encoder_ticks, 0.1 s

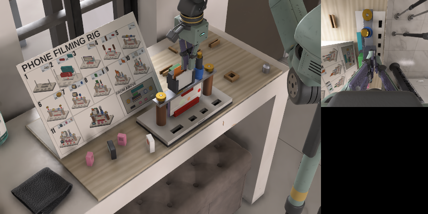R joints 35 113 -62 118 -55 101 1, 517 191 231, -1 0 -100, -100 -3 1, 2. Torso joints 612. Base. Camera -235 953 1039, 56 -48 -68, -65 -76 0
2444,3339,1344,3396,1423,3198,2064,2,612,0,0,2048

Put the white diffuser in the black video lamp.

2444,3338,1342,3397,1422,3197,2064,12,612,0,0,2048
